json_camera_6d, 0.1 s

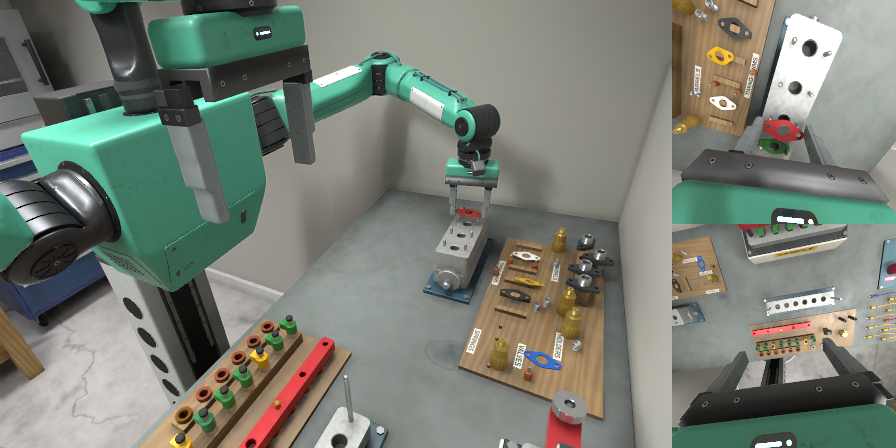R -61 -42 321, 9 86 50, -49 47 -73, 110. L 316 -32 900, 9 87 49, -92 -12 37, 60. Base. Camera 592, -9 -86 -50
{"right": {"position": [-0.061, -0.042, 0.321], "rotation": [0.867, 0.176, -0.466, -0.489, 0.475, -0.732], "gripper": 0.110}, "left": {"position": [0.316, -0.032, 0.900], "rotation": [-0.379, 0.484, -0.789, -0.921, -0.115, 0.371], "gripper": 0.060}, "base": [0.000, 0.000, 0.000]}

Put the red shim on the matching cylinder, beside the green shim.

{"right": {"position": [-0.060, -0.042, 0.321], "rotation": [0.867, 0.175, -0.467, -0.489, 0.475, -0.731], "gripper": 0.110}, "left": {"position": [0.317, -0.028, 0.902], "rotation": [-0.383, 0.482, -0.788, -0.920, -0.120, 0.373], "gripper": 0.054}, "base": [0.000, 0.000, 0.000]}
